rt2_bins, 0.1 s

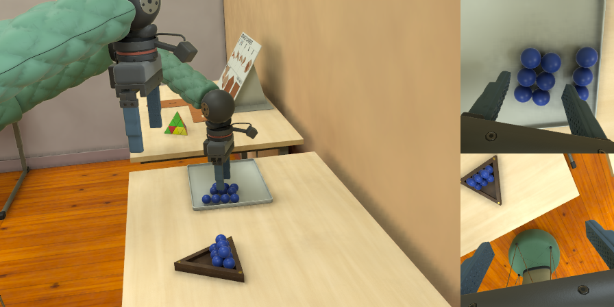R 731 -200 1118, 0 0 -100, 0 -100 0, 110. L 773 306 805, 1 0 -100, -11 -99 0, 62. Camera 978 -998 1389, -13 92 -36, 99 12 -6

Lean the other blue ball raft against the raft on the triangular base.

0 128 128 128 128 128 128 0 128 128 124 128 128 128 110
